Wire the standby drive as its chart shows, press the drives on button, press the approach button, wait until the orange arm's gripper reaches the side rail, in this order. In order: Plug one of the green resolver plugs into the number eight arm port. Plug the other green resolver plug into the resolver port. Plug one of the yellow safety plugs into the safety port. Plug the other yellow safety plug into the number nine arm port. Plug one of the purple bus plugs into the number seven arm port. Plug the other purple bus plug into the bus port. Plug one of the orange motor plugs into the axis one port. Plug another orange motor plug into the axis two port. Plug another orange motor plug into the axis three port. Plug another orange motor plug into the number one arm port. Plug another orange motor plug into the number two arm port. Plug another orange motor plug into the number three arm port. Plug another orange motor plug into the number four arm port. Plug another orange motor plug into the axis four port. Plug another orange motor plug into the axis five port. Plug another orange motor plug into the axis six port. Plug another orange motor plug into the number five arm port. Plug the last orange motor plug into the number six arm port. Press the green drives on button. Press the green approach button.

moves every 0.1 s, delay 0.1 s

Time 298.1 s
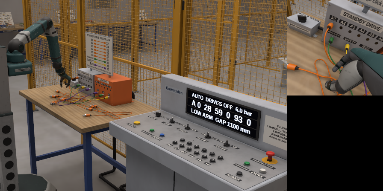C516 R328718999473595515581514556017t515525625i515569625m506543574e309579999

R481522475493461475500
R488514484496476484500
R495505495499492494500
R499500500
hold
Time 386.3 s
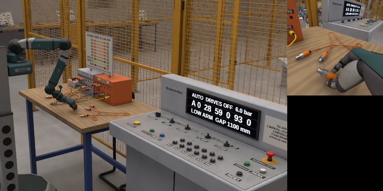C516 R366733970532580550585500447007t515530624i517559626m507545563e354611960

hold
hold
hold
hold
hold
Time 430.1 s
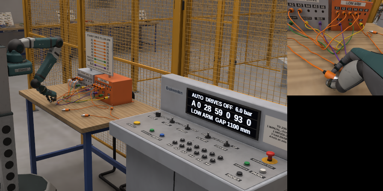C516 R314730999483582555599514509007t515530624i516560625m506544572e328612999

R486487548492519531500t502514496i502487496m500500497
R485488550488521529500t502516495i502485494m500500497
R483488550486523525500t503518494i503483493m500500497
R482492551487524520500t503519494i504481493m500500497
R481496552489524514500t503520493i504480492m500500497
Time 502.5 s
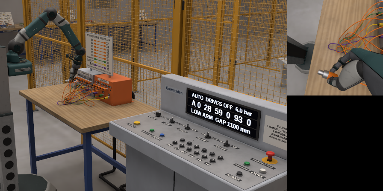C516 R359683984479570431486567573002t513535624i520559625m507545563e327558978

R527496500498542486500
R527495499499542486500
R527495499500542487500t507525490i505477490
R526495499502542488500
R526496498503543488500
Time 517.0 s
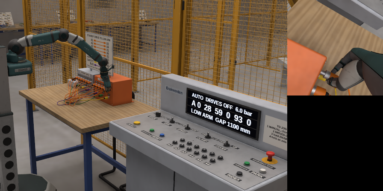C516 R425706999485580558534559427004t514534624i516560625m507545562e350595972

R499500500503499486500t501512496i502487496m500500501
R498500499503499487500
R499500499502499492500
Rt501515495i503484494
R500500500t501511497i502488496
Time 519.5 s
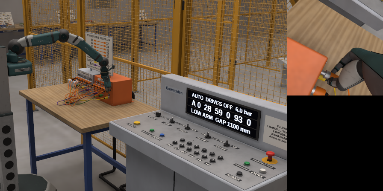C516 R425706999482580557535559427004t514534624i515560626m507545563e350596972

R498500500503501490500
R498500501504501487500t502512496i502488496
R499499500502501492500
hold
Rt501511497i502489496
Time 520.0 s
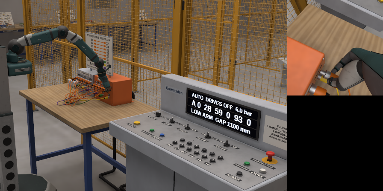C516 R425706999494580560542557429004t514534624i516560625m507545563e348590972

R500500500
hold
R500499500499499504500
R501499500498499507500
R501500500499499505500
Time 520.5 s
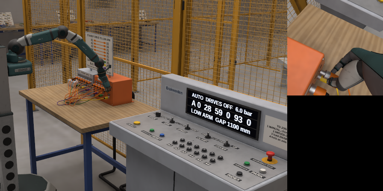C516 R425706999492580560541557429004t514533624i516560625m507545563e349591972

hold
hold
R500499500500500500500
hold
R500500500
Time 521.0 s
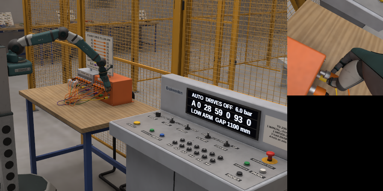C516 R425706999488580559539558428004t514533624i516560625m507545563e349593972

hold
hold
hold
hold
hold
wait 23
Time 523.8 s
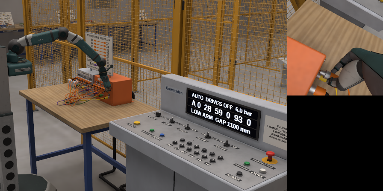C516 R425706999488580559539558428004t514533624i516560625m507545563e349593972

hold
hold
hold
hold
hold
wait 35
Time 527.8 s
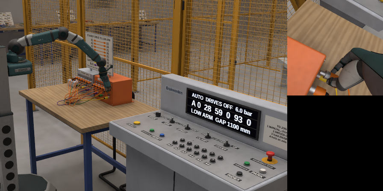C516 R425706999488580559539558428004t514533624i516560625m507545563e349593972

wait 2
R500501500500503503500
R500501500499505505500t501513496i501490497
R500501501
R501501502500501501500
R501500502
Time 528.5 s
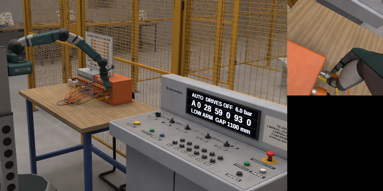C516 R425706999487580559533559426004t514534624i515560625m507545563e350595972

R502500502
R503500502
R504500502
Rt502513496i503485495
R502499502t503516495i503482494
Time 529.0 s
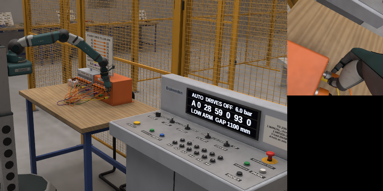C516 R426706999487580559533559426004t512535624i515561626m507545563e350597973

Rt505518493i504480492
Rt505520492i503478491
Rt506524490i504475489
R500500500i504475489
R498500498t507524490
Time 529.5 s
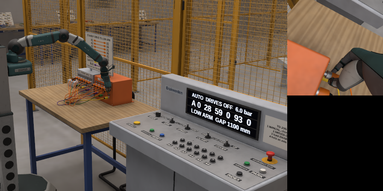C516 R426706999487580559533559426003t511535623i515561625m507545563e350597973

R496500497i505476490
R495501497t505517494i503483494m500500499
R497500498t503512496i502489496
hold
Ri502488496
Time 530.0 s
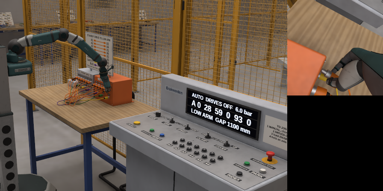C516 R425706999487580559533559426006t515533624i515562626m507545562e350595973

Ri502487496
R499500500
hold
R500500500500499500500
R500499500499495501500
R500499500499491502500
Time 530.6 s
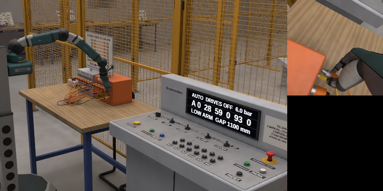C516 R424706999487580559533559427006t515533624i515562626m507545562e350595973

R501499500499489502500
R500499500499490502500
R500499500499494501500
hold
hold
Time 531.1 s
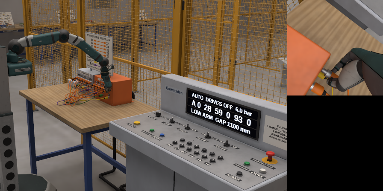C516 R424706999475581554543559431006t515533624i515562626m507545562e350597972

hold
Rt500512497i502486496
R500500501
R499500501
hold
hold
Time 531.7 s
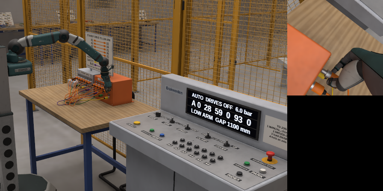C516 R424706999475581554543559431006t514532624i515562626m507545562e350597973

R502499500501500498500
R503499500501501497500
R503500501501501498500
R503500502
R503500502
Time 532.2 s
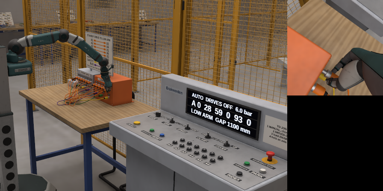C516 R425706999478581555544558432006t514532624i515562626m507545562e350596973

R502500502
R503500502
R504500502
R503499502t502514496i502485495
Rt504516495i503482494
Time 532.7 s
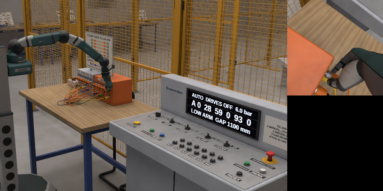C516 R426706999478581555544558432006t512533624i515562626m507545562e350599973

Rt505518494i504480493
Rt505521492i504477491
Rt506524491i505474489
R500499500t506525490i505473488
R497500498i505473488
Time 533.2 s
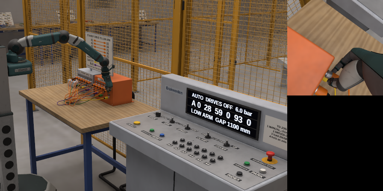C516 R426706999478581555544558431005t512534624i515562626m507545562e350599973

R496501497
R496501497t504522492i504477491
R497501498t503515495i502484494
Rt503512496i501487496
hold
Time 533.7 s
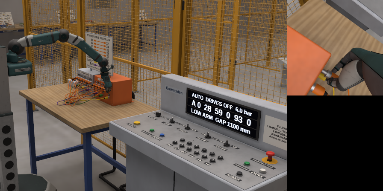C516 R425706999478581555544558432005t514533624i515562626m507545562e350596973

hold
hold
hold
R501500501
R502500502500499500500
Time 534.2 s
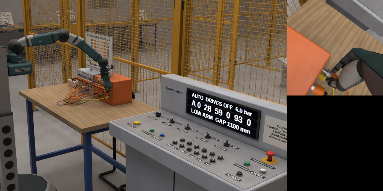C516 R425706999478581555544558432006t515533624i515562626m507545562e350596972

R502500502
R502499502
R502499502
R503500502t500512497
R503500502
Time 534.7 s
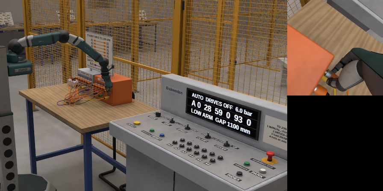C516 R426706999478581554545558432006t515533624i515562626m507545562e350598973

hold
R501500501
Rt502515495i503484495
Rt502517494i503481493
Rt503520493i504479492
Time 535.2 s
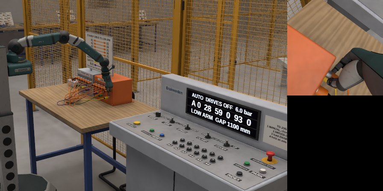C516 R426707999478581554545558432006t513533624i515562626m507545562e350599973

R501499501t504525490i505473489m499500501
R502499502501501498500t506535483i508464481
R504499504501501497500t506536482i507463480
R505498505501502496500i508462479
R505498506501502496500
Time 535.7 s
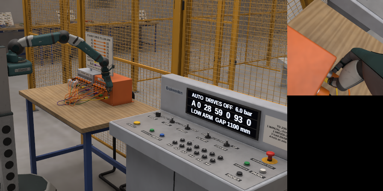C516 R427706999481581555545558432004t513535624i515562626m506545563e350599973

R506498506
R507498507
R508498508
R509498509
hold
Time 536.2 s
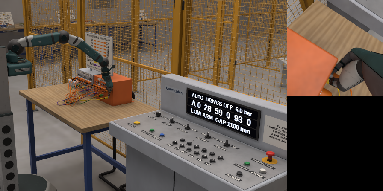C516 R428706999483581556545557431003t509536623i515562626m506545563e350599974

hold
R505498506
R502498504
R501499502
R500499501
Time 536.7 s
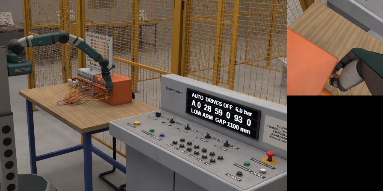C516 R428706999483581556545557432003t508536623i515563626m506545563e350599974

R500499502500500499500
hold
hold
R500499502t504518493i503479492
R500499501t499500500i500499500
R500500501t500498500i500502500
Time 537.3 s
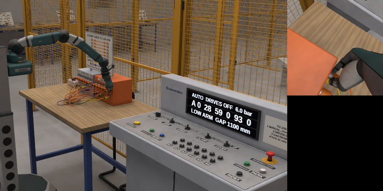C516 R428706999484581557545557432004t509535623i515563626m506545563e350598974

R499500500500500498500t500496500i500504500
R496501498502502493500t502491500i500507499m500500502
R492502495504505488500t505490501m500498506
R490503493506506485500t505493501i500503500m500499504
R491502493506506485500t504498501i500499500m500499508
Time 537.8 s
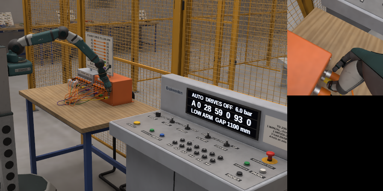C516 R426707999497579561549554432017t512525624i515571625m506544566e349592973

R494501496504504491500
Rm500500505
hold
Rm500500502
R500500499t500505500i500494500
hold
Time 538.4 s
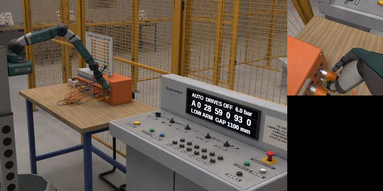C516 R425707999508576564552551432017t515525624i515570626m506543573e347586972

R500501500t500505500i500494500
Rt500505500i500494500
Rt500504500i500494500
Rt500499500i500494500
Rt501514496i502486495m500500499
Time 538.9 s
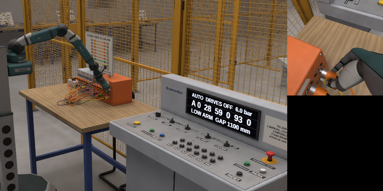C516 R425707999508576564552551432007t515530625i515562626m506543574e347587972

R500499500t503528489i505474488m500500497
R500497500t505539481i507466480
R501497501m500500497
R502498502t505537482i507465481m500500497
R503499504m500500497
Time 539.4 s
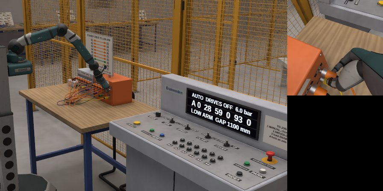C516 R425707999508576564552552432004t515533624i516560625m506543571e347586972

R504499505i507464480m500500497
R506498506
R508498508m500500497
R509498508
R510498509
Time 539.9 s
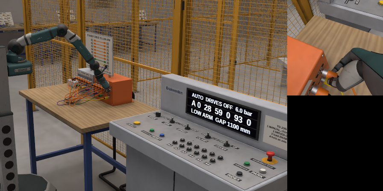C516 R426707999507576564551552432003t513534623i515561626m506544568e347587972

Rm500500497
hold
R505498506
R502498503m500501498
R501498501
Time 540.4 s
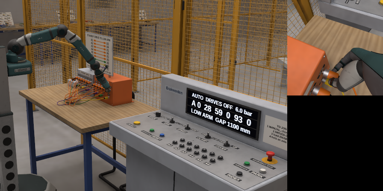C516 R426707999507576564551552432003t510535623i515561626m506544564e348588973

R499499500
hold
hold
R499498502
Rt505535483
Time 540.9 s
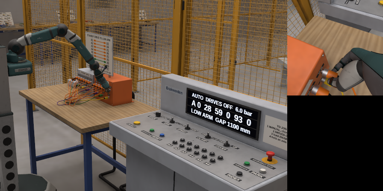C516 R426707999508576564552552432004t513534623i516561626m506545562e347587972

R500499503
R501499504
R502499505500499500500
R503499507
R505498507500499499500
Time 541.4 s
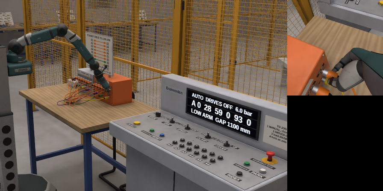C516 R425707999507576564552552432004t513534623i516561626m506545562e347587973

R507497507
R508497507
R508498508
R507499509t508534483
R506499508
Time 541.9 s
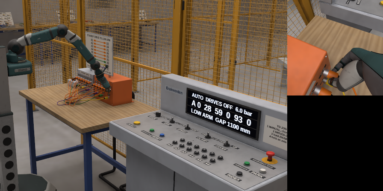C516 R427707999507577564552552432003t511535623i515562626m506545562e348588973

hold
R506498508
R504498506
R501498504
R499499502
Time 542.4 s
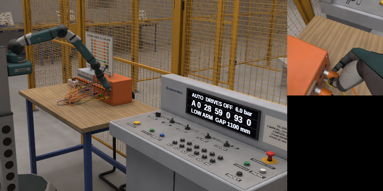C516 R427707999507576564552552432003t511535623i515562626m506545562e348588973

R498499501
R498499501
R499499501
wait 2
R500499502t502518493i503479492
R501499502t499500500i500499500
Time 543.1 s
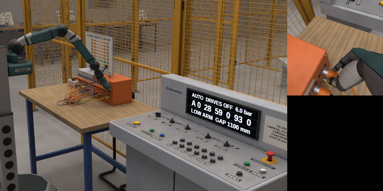C516 R426707999508576564553552432004t513535623i516562626m506545562e347587973

Rt500498500i500502500
R500499501t500496500i500504500
R498495497500501500500t501492500i500507499m500500502
R496490491500502500500t502492500m500499507
R491483483500503500500t502495501m500499506
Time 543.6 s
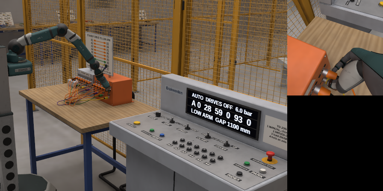C516 R426705999508576564552552432013t513528624i515568626m506545563e347586972

R485479480500503499500i500501500m500500506
R472477489501501497500i500499500m500500506
R459479503502499496500i500498500m500500502
R453486518502497495500m500500502
R452493529503494495500m500500502
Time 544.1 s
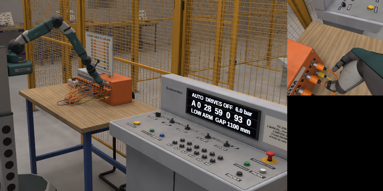C516 R412694999513574566554550432017t514525624i515570625m507544572e340570970

R452497536503492495500
R452498537504492495500
R451498537504491495500
R451497538504491495500
R451497539505490495500
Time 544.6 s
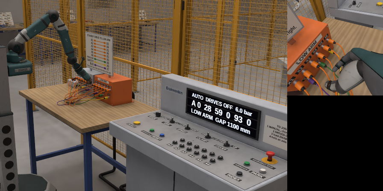C516 R385692999511569572568548444016t515525624i515569625m507544574e330562979

R452497539505490496500
R452498538505489496500
R455498535505489496500
R471499523503493498500
R489500509
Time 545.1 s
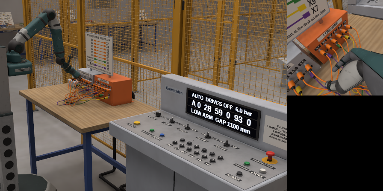C516 R361690999502562579581546462016t515525624i515569625m507544574e322561991

R497500503
hold
hold
hold
hold
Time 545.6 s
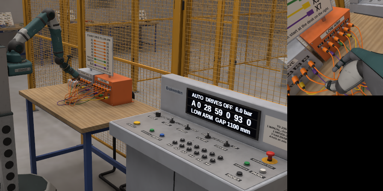C516 R360690999501561579581546463016t515525624i515569625m507544574e320561993

R500500500
hold
hold
hold
R494500503500498499500
R486499506499495498500
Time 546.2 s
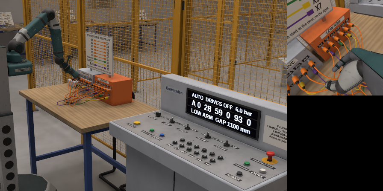C516 R359690999501561579581546464016t515525624i515569625m507544574e320561993

R477499510498491497500
R469498515497487496500
R458498521496482495500
R449497525496478493500
R443497527497476492500
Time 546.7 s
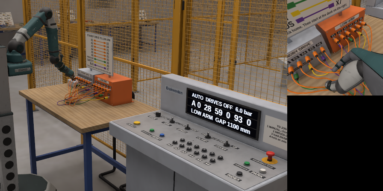C516 R342690999487566574591538483016t515525624i515569625m507544574e314559998

R439496529497474492500
R436497528497473491500
R435498525497473491500
R433498522498472491500
R431498520499472490500
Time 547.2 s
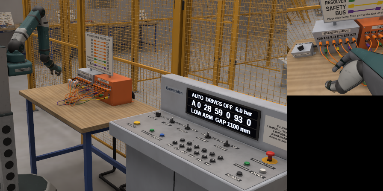C516 R309689999466575557594522527016t515525624i515569625m507544574e298558999

R431499518499472490500
R430499516499472490500
R429499512500472490500
R429499506501472490500
R428499500502472490500
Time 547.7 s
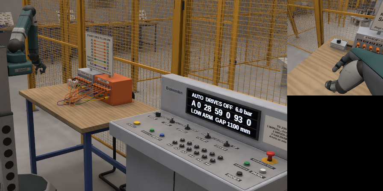C516 R273689999457583535570506571016t515525624i515569625m507544574e279557999

R428499495503472490500
R429499490504472490500
R429499487504472490500
R429499483504472490500
R430499479505472491500
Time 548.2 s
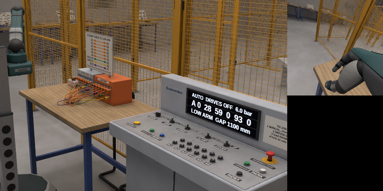C516 R237689999461590518524491597016t515525624i515569625m507544574e258557999

R432499474506472491500
R435499469506472491500
R437499465507473492500
R437499463508472493500
R437499462508473493500
